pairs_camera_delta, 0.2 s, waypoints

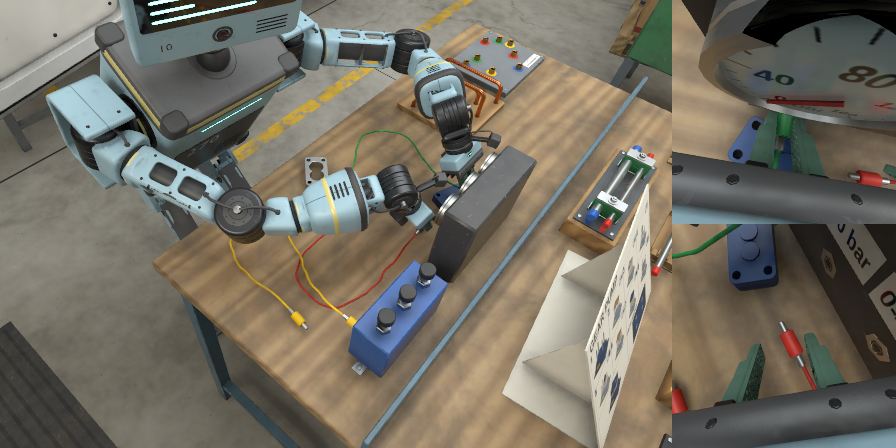R 198 -12 1150, 38 29 88, 58 67 -47, 44. L 329 -77 1186, 35 81 47, -64 58 -51, 16. Base. Camera 928, 6 -61 -79

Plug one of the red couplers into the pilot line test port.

R: position x=+1 y=+12 z=+14 rotation rx=-0.1 ry=+0.2 rz=+0.0 | L: position x=-1 y=+0 z=+1 rotation rx=+0.1 ry=-0.2 rz=+0.2 grip=-16 | base forward=+0 left=+0 turn_left=+0.0
